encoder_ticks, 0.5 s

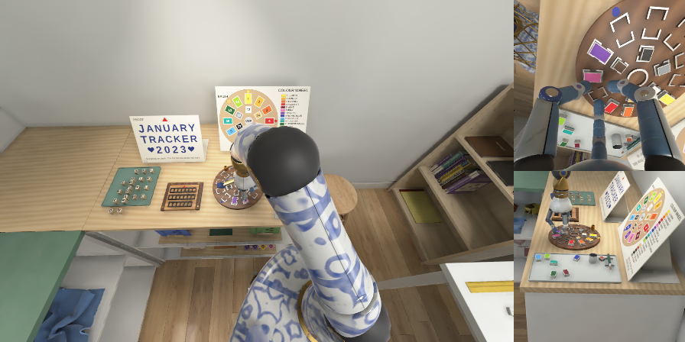R joints -66 37 -16 106 16 39 22, 332 363 57, 0 0 -100, 95 32 0, 29, tips 0 -22 146, 19 11 147, -20 11 146. Torso joints 532. Base. Camera 6 179 745, 52 22 -82, 39 -92 0
1297,2472,1861,3258,2230,2491,2295,29,0,-22,146,19,11,147,-20,11,146,532,0,0,2048

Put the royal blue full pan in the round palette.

1513,2490,1895,3218,2196,2505,2029,29,0,-23,146,20,11,147,-20,11,146,532,0,0,2048
